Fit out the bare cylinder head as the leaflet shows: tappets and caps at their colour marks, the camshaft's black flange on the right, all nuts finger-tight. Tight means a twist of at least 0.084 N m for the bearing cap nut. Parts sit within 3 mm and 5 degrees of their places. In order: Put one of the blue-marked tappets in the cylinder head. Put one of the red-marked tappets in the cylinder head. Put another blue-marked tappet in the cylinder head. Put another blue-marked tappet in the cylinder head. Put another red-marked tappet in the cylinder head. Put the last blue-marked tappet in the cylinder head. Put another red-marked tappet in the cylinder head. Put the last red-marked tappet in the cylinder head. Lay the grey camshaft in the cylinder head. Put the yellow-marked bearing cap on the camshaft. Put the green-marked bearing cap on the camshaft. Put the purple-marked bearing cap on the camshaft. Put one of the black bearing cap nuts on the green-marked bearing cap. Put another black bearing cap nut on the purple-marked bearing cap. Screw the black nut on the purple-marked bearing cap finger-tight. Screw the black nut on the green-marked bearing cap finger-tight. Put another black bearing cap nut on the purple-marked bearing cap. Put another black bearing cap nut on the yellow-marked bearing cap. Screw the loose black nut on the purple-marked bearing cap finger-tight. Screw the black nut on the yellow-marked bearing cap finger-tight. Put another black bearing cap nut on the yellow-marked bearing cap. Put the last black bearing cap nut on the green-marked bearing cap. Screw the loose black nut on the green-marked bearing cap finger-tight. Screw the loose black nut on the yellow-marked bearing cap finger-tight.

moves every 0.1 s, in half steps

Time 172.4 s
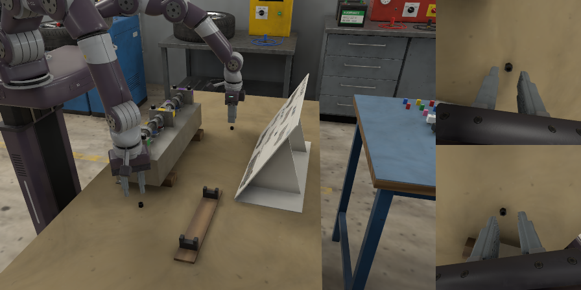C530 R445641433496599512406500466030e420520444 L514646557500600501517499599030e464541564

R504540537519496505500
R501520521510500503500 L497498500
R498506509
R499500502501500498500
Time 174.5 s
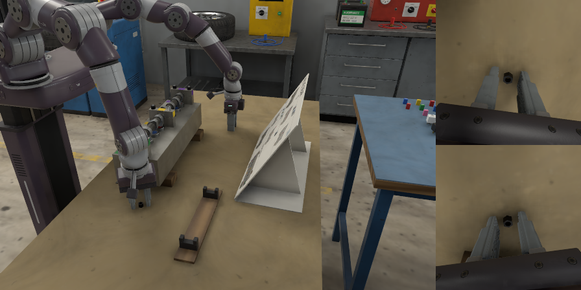C530 R446655437495598518404501471030e425535442 L514656557500600500523500597030e465549564

R500498500
R499498502
hold
R498494499 L499490502500498500500
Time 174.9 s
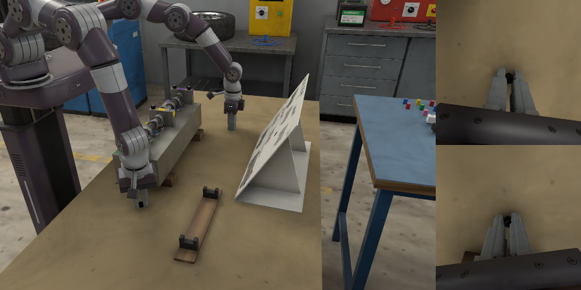C530 R447655437495598518404501471012e425535442 L514656557500600500523500597012e465550564

R494476482496500499500 L496460499500482500500
R487454464491500498500 L492428494500462500500
R480436454487500497500 L479410481500446500500
R479426453485500496500 L468408470500434500500
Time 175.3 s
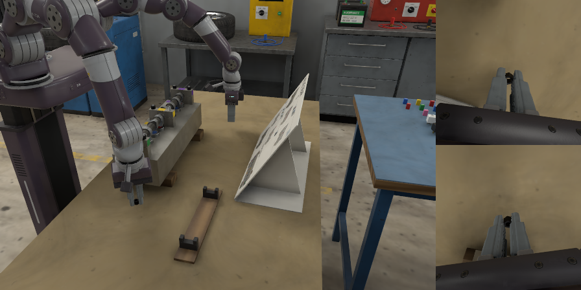C530 R445646430497599513404501471012e421527441 L513644555501600500499500600012e463537563

R478418467484500495500 L455414457500430503500
R477414487482498496500 L444426448500430503500
R480414509487492497500 L438438440499430502500
R482416526491486498500 L433446437499430502500
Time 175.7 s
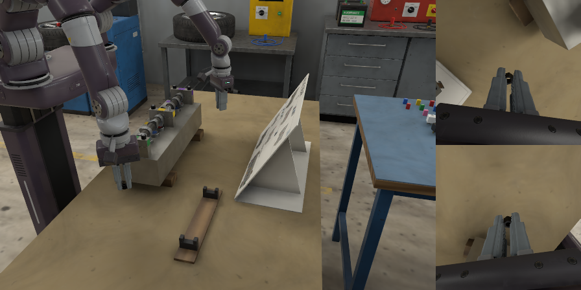C530 R440629427501600501405501469012e413510446 L502628545501600500449500586012e455520557

R483420535496478499500 L431450435500430503500
R481422536499472502500 L430452434500430503500
R483422538503470502500 L431452433499430502500
R483422538505474504500 L431452433500430500500
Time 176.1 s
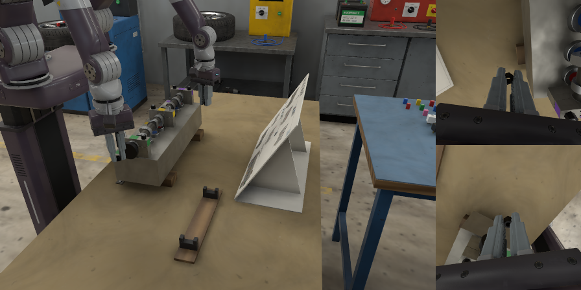C530 R437612434501600499412501452012e405496455 L487618531501600501413500550012e444508550

R481422543509484507500 L430452434500430500500
R482426552514494508500 L430452434499430502500
R489448568515500510500 L431452433499430502500
R497476582517500511500 L431456433499430502500
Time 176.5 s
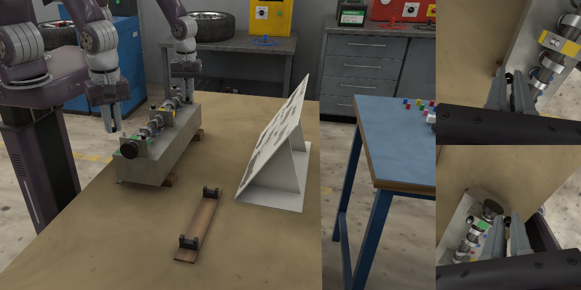C530 R434598445496600506415500447012e397487463 L473608517501600501400501500012e433500543

R504504585517500511500 L433464434499432502500
R509526576517500508500 L436474439500438500500
R507536549 L455502460502460501500
R503536522504500501500 L478524483499480502500
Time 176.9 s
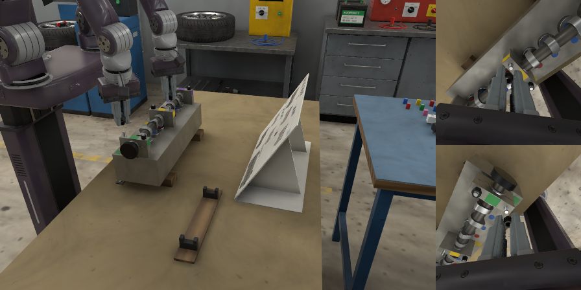C530 R436601458490598516415500447012e403490466 L461603505501600501408501461012e425497538

R499522507 L492522497
hold
L498500503500500500500
hold
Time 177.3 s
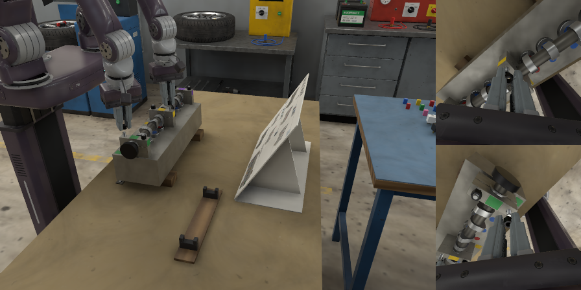C530 R436605460490598517415501447012e405491465 L460607504500600501410500457012e426498537

hold
hold
hold
L500498503
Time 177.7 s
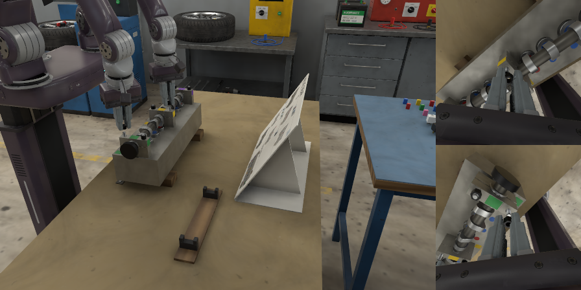C530 R436605460490598517415501447012e405491465 L460607504500600501410500457012e426498537

hold
L499498502
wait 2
R499504502 L500498503498500499500
R496510502 L503498502
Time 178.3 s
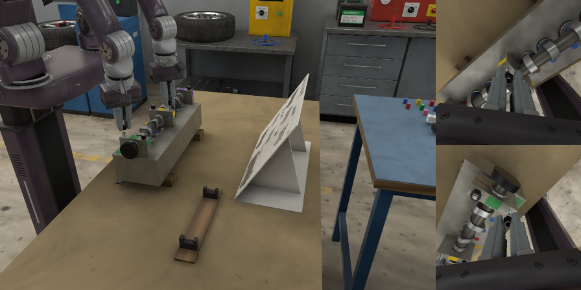C530 R436606460490598517415501447012e405492465 L460607504500600500410500457012e426498537

R496520502 L503502502
R497526500 L500506503
R499518502 L498516503
L498524503
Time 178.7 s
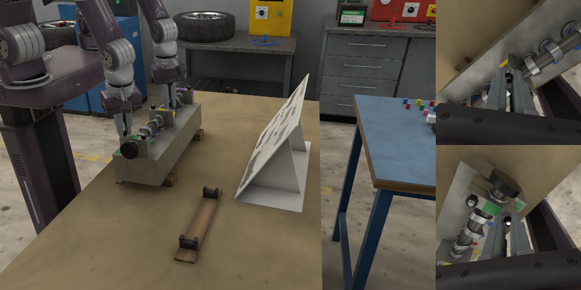C530 R436610460490598517415501447012e407494464 L461609505500600500410500457012e427499537

L499516502
hold
hold
R499500502500500500512
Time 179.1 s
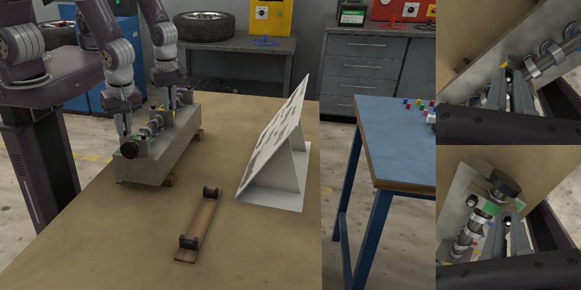C530 R436610460490598517415501447013e407494464 L461611504500600500410500457012e428501536

hold
hold
hold
R499500502491500493500
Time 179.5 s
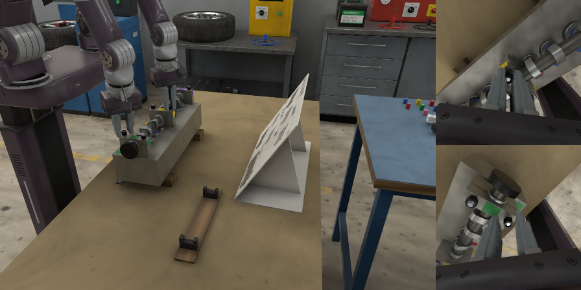C530 R436610459491598516415501447024e407494464 L461611504500600500410500457012e428501536

R497502500471500482500
R498500503469500481500
R501496506483500489500
hold
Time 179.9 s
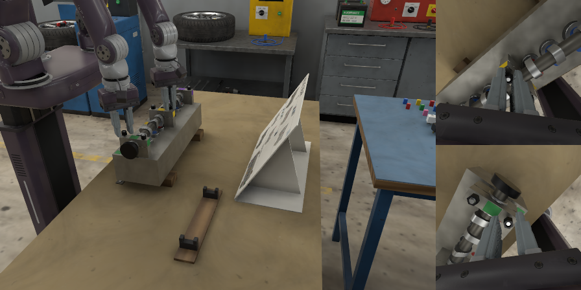C530 R436610460501600500415501447024e404491470 L461611504500600500410500457012e428501536

R499500502498500499500
hold
hold
L500500503
R499498502500500500476
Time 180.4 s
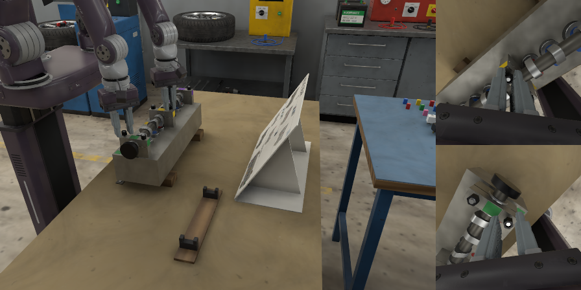C530 R436610460501600500415501447024e404491470 L461611504500600500410500457012e428501536

hold
hold
hold
R499498502500526500500 L500500503498526499500
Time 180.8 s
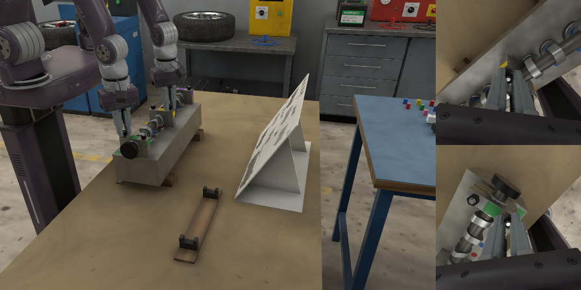C530 R436610460501600500415501447012e404491470 L461611504500600500410500457012e428501536

R498498503500572500500 L499500502498572499500
R498498503500606500500 L499500502500606500500
R498498503500616500500 L498500503500616500500
R498498503500618500500 L498500503500618500500
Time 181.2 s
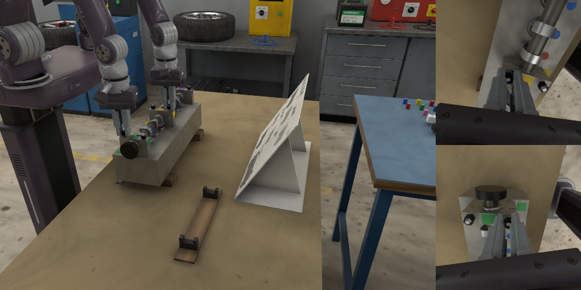C530 R436610460501600500400501501012e404491470 L461611504500600500401500511012e428501536

R498498503500616500500 L498500503500618500500
R498498503500618500500 L498500503500618500500
R498498503500618500500 L498500503500616500500
R498498503500618500500 L498500503500618500500
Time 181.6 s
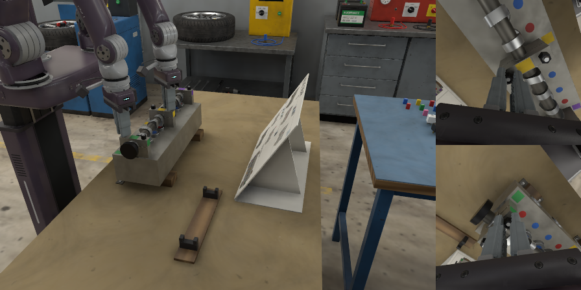C530 R436610460501600499436501577012e404491470 L461611504500600500445500584012e427501536

R498498503500616500500 L498500503500618500500
R498498503500616500500 L499500504500618500500
R498498503500618500500 L499500504500616500500
R498498503500618500500 L499500504500616500500
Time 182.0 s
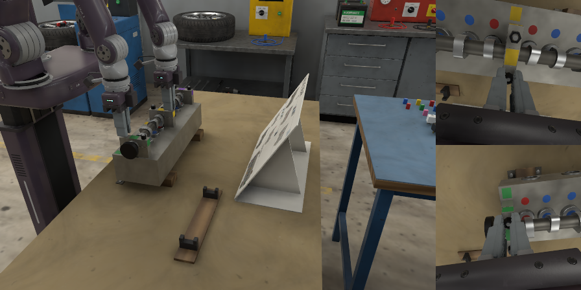C530 R436610460501600499529500596012e404491470 L461611505500600500539500592012e428501536

R498498503500618500500 L499500504501616498500
R498498503500616500500 L499500504501618498500
R498498503500616500500 L499500504500618500500
R498498503500618500500 L499498504500618500500
